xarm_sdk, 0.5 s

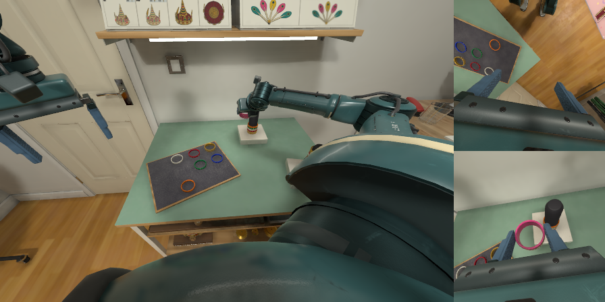R 538 -512 1013, 66 -35 -67, -47 -88 0, 58. L 478 49 1151, 0 0 -100, 0 100 0, 110. Base. Head -38 43. Camera 94 -51 1352, 57 -45 -68, -62 -79 0
right.set_servo_cartesian([537.6, -511.6, 1012.5, -179.9, -48.0, -28.3])
right.set_gripper_position(449)
left.set_servo_cartesian([478.2, 49.1, 1150.6, -180.0, 0.0, -180.0])
left.set_gripper_position(850)
base.move(0.0, 0.0, 0.0)
head.move(-38.3, 43.0)

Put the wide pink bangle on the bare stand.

right.set_servo_cartesian([567.4, -606.5, 1016.9, -179.7, -48.6, -35.7])
right.set_gripper_position(417)
left.set_servo_cartesian([478.4, 49.1, 1150.5, -180.0, 0.0, -180.0])
